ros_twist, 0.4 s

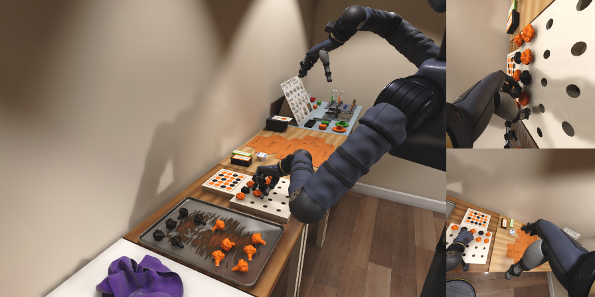R 440 34 476, 0 0 -100, 100 0 0, 96, tips 15 -12 123, 21 106 124, 4 106 125, -13 107 122, -28 104 102. L 499 234 48, 18 56 -81, -95 30 0, 29, tips 15 -16 124, 15 -78 125, 6 -43 71, -10 -41 62, -22 -40 55. Base. Camera -187 1017 673, 69 -60 -40, -66 -75 1

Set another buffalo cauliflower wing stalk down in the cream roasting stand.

right_twist: {linear: {x: 0.000, y: 0.000, z: 0.000}, angular: {x: 0.00, y: 0.00, z: 0.00}}
right_gripper: {position: 0.096}
right_thumb: {thumb_x: 0.000, thumb_y: 0.000, thumb_z: 0.000}
right_index: {index_x: 0.000, index_y: 0.000, index_z: 0.000}
right_middle: {middle_x: 0.000, middle_y: 0.000, middle_z: 0.000}
right_ring: {ring_x: 0.000, ring_y: 0.000, ring_z: 0.000}
right_little: {little_x: 0.000, little_y: 0.000, little_z: 0.000}
left_twist: {linear: {x: -0.068, y: 0.085, z: 0.103}, angular: {x: -0.07, y: 0.01, z: 0.38}}
left_gripper: {position: 0.030}
left_thumb: {thumb_x: 0.000, thumb_y: 0.000, thumb_z: 0.000}
left_index: {index_x: 0.000, index_y: 0.000, index_z: 0.000}
left_middle: {middle_x: 0.000, middle_y: -0.002, middle_z: 0.003}
left_ring: {ring_x: 0.000, ring_y: 0.000, ring_z: 0.006}
left_little: {little_x: -0.001, little_y: 0.000, little_z: 0.003}
cmd_vel: {linear: {x: 0.000, y: 0.000}, angular: {z: 0.000}}
